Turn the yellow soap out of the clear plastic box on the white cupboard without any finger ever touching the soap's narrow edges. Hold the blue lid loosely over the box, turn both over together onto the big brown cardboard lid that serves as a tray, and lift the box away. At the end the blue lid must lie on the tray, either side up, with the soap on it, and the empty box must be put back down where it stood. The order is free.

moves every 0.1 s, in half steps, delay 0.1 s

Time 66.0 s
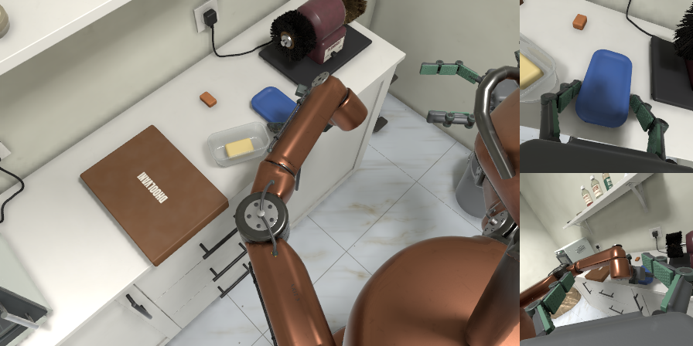C561 R582672392401507515516516597138e657754388 L517747435453572551574500567106e498693329

hold
hold
hold
L500498500
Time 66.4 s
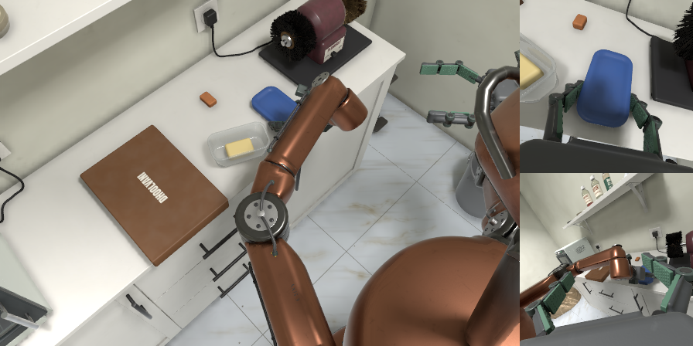C561 R582672392401507515516516597138e657754388 L517746435453572551574500567097e498693329

L501488498
L503472495
L499442482501502498500e472478489
L491418467506506492500
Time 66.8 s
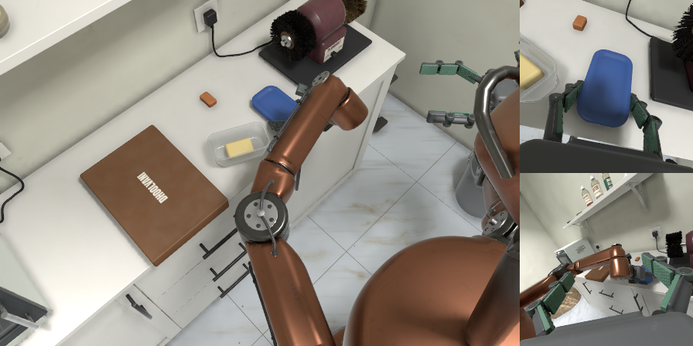C561 R582672392401507515516516597138e657754387 L517745435453572551574500567097e497692329

L474404447517514477500
L460402432530524463500
L447410423538532447500
R495500497 L444420420542538437500e310572343
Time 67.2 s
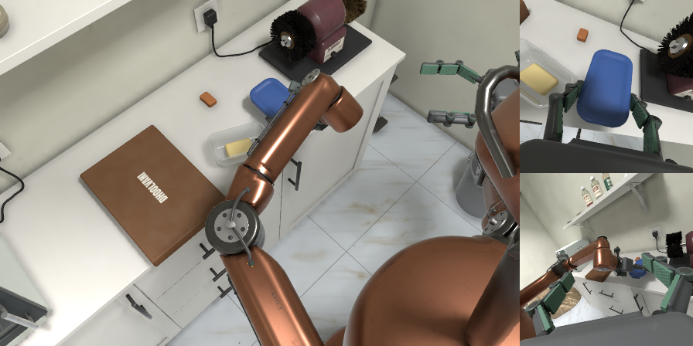C561 R583672393401507514515516597138e657754388 L514730427465571561578486561097e480688321

R491502498501498498500 L441428418540540432500
R485504500501498498478 L441432418537542428500
R480506501501496498500 L437432417533542427500
R474510503501496496500 L435434418530542426500
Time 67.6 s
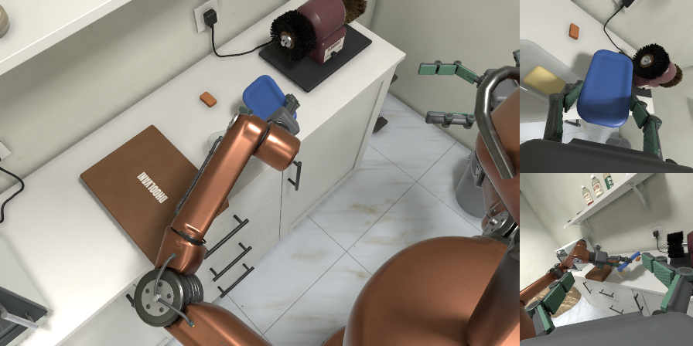C561 R581673392401508513515516598136e656754388 L503715411512557581573440531097e447707286

R467514507503494495500 L431432419526540425500e476640384
R459518509504492493500 L427434420522540424500
R451524511504490493500 L425436420517540421500
R444530515504490493500 L425438418512542420500
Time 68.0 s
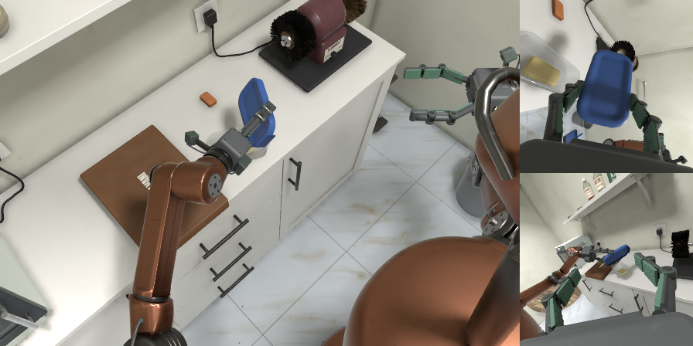C561 R576675393401510510512514598116e655754389 L494705399547535581549413509097e444723272

R435538519504488493500 L425440418506542422500
R426542524504488493500 L425442418503544423500
R420548527504486493500e455520501 L424446421496544422500
R416552528506486492500e451520501 L424448423490544422500
